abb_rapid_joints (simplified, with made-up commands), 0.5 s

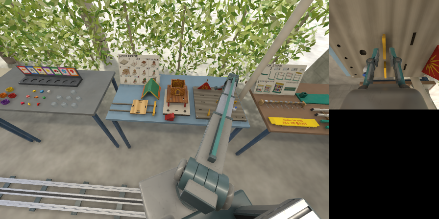R joints 49 81 183 184 0 -81 -115, 586 -614 58, -1 0 -100, 92 -40 -1, 26. Torso joints 707. Base. Camera 25 144 909, 58 -21 -79, -34 -94 0
MoveAbsJ [48.9,80.9,182.8,183.9,-0.1,-81.2,-115.1], v10, fine, tool0;
g_MoveTo 26.4;
Set_torso [706.7];
Set_base [0.0,0.0,0.0];

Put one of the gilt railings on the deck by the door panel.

MoveAbsJ [48.9,79.6,184.3,185.3,-0.1,-79.9,-115.1], v20, fine, tool0;
Set_base [0.1,0.2,0.0];
